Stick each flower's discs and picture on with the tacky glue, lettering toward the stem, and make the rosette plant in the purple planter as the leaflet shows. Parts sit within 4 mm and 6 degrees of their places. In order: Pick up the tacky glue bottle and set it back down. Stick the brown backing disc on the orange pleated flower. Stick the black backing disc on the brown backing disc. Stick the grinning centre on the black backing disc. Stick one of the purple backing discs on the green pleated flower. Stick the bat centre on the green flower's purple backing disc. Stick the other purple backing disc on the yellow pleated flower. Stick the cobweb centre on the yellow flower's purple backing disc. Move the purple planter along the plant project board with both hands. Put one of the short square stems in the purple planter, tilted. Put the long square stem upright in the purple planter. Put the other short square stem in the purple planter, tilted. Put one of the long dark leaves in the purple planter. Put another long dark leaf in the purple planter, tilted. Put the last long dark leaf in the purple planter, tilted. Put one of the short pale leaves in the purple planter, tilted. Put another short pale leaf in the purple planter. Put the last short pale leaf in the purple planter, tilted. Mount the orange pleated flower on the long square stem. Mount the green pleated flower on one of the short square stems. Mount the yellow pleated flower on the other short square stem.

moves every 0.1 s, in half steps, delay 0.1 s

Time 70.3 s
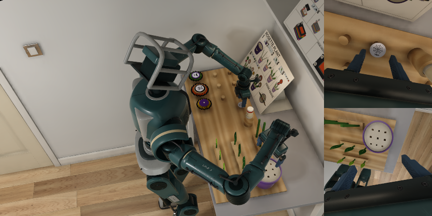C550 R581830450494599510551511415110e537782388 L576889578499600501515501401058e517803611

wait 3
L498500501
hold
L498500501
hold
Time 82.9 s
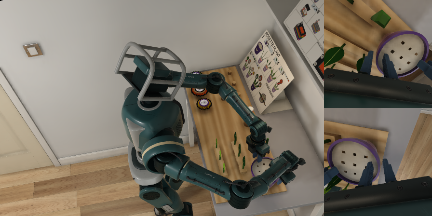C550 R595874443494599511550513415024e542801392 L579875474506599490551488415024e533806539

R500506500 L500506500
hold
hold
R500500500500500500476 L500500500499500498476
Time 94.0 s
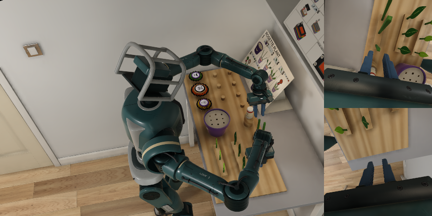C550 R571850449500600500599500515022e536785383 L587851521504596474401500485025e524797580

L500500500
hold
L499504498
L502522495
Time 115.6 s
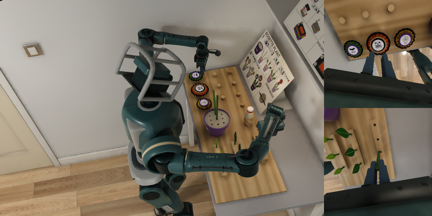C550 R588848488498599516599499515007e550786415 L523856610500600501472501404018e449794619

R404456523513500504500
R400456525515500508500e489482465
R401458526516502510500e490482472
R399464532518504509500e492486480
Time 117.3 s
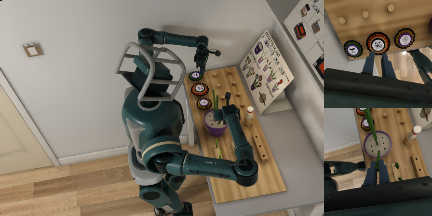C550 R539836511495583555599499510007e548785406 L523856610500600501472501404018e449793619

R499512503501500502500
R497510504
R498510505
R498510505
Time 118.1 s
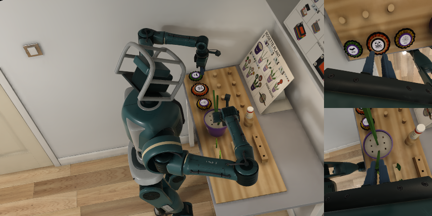C550 R539841512494583555599500511007e549788408 L523856610500600501472501404018e449793619

R498512505
R498512505
R500510504
R500510504
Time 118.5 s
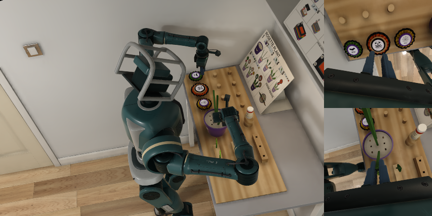C550 R539843514494583555599500510007e549789409 L523856610500600501472501404018e449793619

R498510505
R498512505
R500510504
R500510504
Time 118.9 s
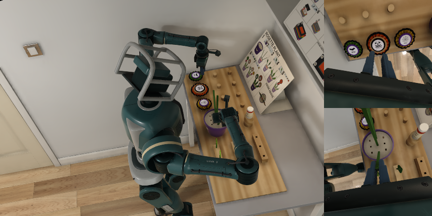C550 R539845515494583555599500510007e549790410 L523856610500600501472501404018e449793619

R500510504
R498512505
R500510504
R500510504
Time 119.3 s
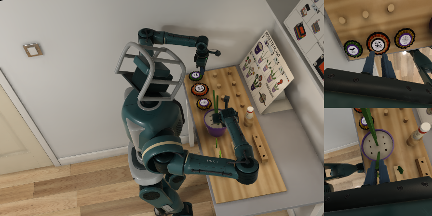C550 R539848516494583555599500510007e550792412 L523856610500600501472501404018e449793619

R500510504
R498512505
R498512505
R498510505
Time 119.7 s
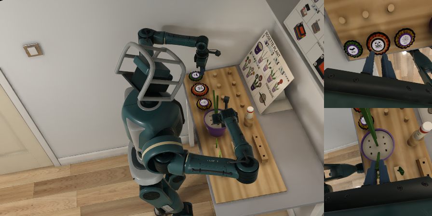C550 R538850517494583555599500510007e550793413 L523856610500600501472501404018e449793619

R500510504
hold
hold
hold
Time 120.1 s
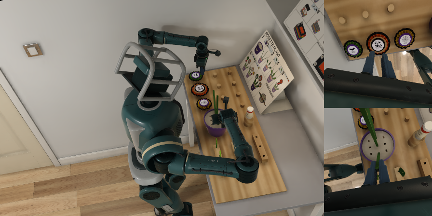C550 R538851517494583555599500510007e550794414 L522856610500600501472501404018e449793619

R498504501500500500511
hold
hold
hold
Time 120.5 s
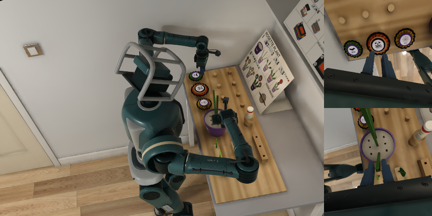C550 R538852518494583555599500511018e550794414 L523856610500600501472501404018e449793619

R503486492
R505466479e494474476
R506460468
R508470460
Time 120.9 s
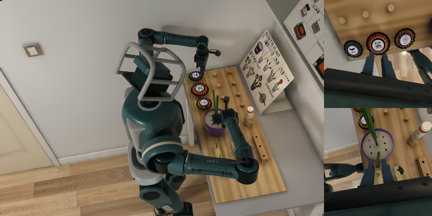C550 R539847515494583556599500510018e550792412 L523856610500600501472501404018e449793619

R519490445501498502500
R536514425
R552536419503498501500
R565552426502498499500e470532437
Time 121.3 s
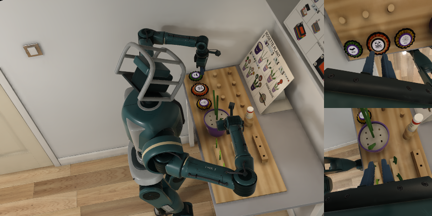C550 R544847502493582556599500511018e546792399 L523856610500600501472501404018e449793619

R571560434504496498500e472532449
R569560433506496499500e469536453
R555552437507498501500e471530457
R538540451505498502500e478524471
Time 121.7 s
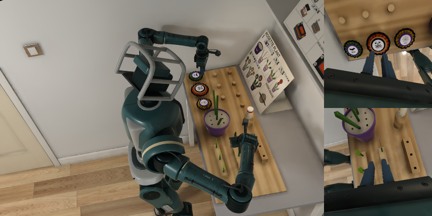C550 R558859488492580559599500514018e539799387 L523856610500600501472501404018e449793619

R519524472503498501500
R508508489
hold
hold
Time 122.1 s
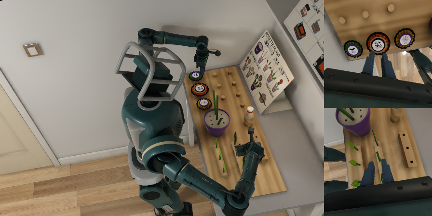C550 R562863483491579561599500515018e536802383 L523856610500600501472501404018e449793619

R497522520
R492542538502500499500
R491552543
R495544534
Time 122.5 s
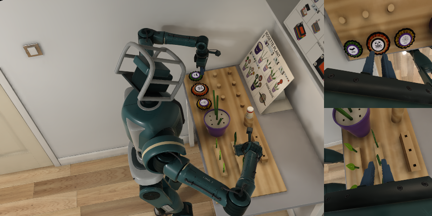C550 R561868488491579561599500515018e538805386 L523856610500600501472501404018e449793619

R497526520
R499508507
hold
R498500501500500500482
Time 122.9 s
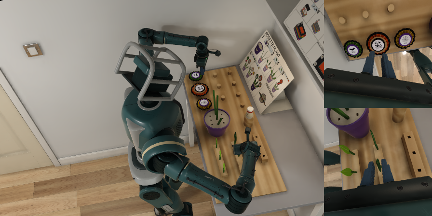C550 R560873491491579561599499514018e540808391 L523856610500600501472501404018e449793619

R500500500
hold
hold
R500496500
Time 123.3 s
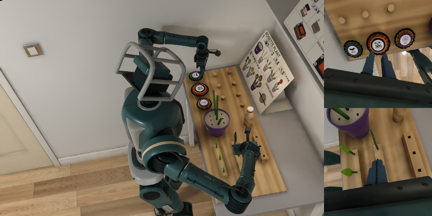C550 R560873491491579561599499514000e540808391 L523856610500600501472501404018e449793619

R500480500
R501462502
R506456515e509472504
R509458531501502497500e516478523
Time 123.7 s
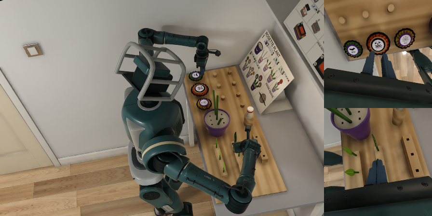C550 R560868492492578561599499514000e540806390 L523856610500600501472501404018e449793619

R515454555502504495500e524476537
R517446572502504495500
R510442580501504497500
R498438580501506497500
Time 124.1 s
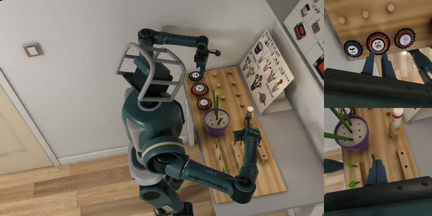C550 R563858504495578562599497512000e544801397 L523856610500600501472501404018e449794619

R481440580
R464446577e519462562
R448460579498500501500e516462570
R441472578499500503500
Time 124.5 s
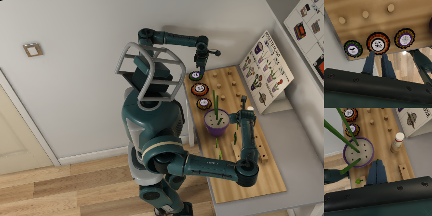C550 R558846520497578562599496510000e549795410 L523856610500600501472501404018e449793619

R439486579500500504500
R444494574500500504500
R456506559
R471512540499498503500
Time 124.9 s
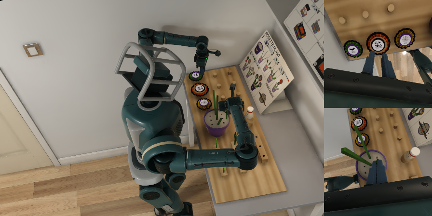C550 R546844536495579561599498510000e551791426 L523856610500600501472501404018e449793619

R489510517
R496504505
hold
hold
hold
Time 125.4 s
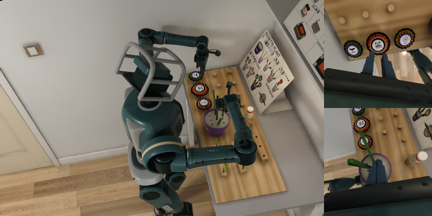C550 R544845539494579561599499511000e552792432 L523856610500600501472501404018e449793619

R501504502
R501510502501500502500
R501512502
R502512499
R502512499
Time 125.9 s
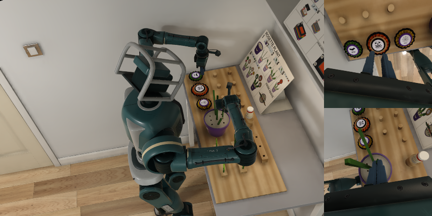C550 R544847539493579561599500511000e552793432 L523856610500600501472501404018e449793619

R500512500e500496504
R500512500e500496504
R500512500e500502500
R500512500e500508500
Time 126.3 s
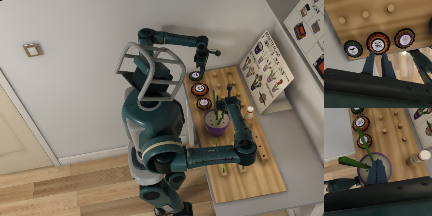C550 R544849539493579561599500511000e552793432 L523856610500600501472501404018e449793619

R500510500e499508503 Le500500500
R500512500
R500512500
R500512500
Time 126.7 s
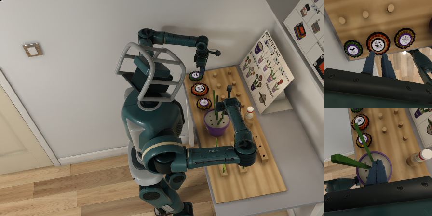C550 R544852539493579561599500511000e551795432 L523856610500600501472501404018e449794619

R500512500
R500512500
R500512500
R500512500
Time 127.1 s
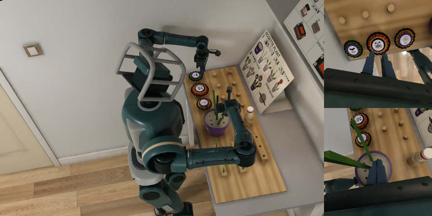C550 R544854539493579561599500511000e551797432 L523856610500600501472501404018e449794619

R500512500
hold
hold
R500500500
